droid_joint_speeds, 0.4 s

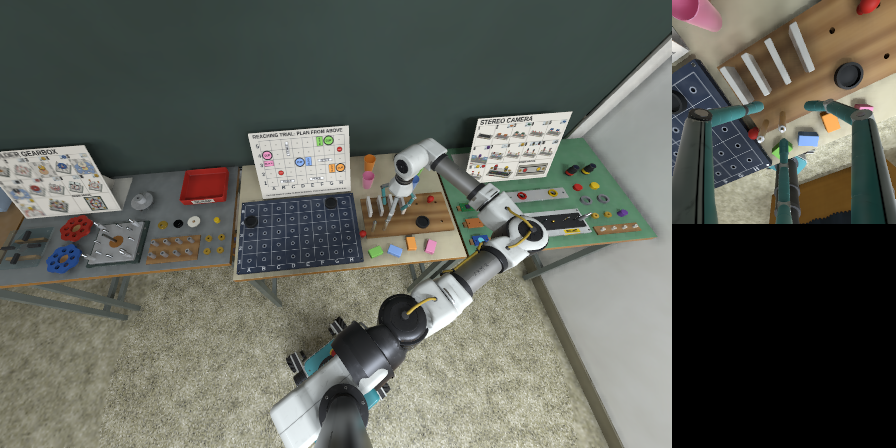R joints 84 99 -81 101 -89 91 0, 363 -545 132, 0 0 -100, -100 -4 0, 71, tips 0 -42 199, 37 21 199, -36 21 199. Torso joints 343. Base. Head -36 62. Camera 63 -50 1029, 38 -27 -89, -59 -81 0

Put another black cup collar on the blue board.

[-0.02, 0.33, -0.13, -0.25, 0.04, -0.14, -0.53, 0.59, 0.000, 0.000, 0.000, 0.000, 0.000, 0.000, 0.000, 0.000, 0.000, 0.000, 0.000, 0.000, 0.000, 0.00, 0.00]
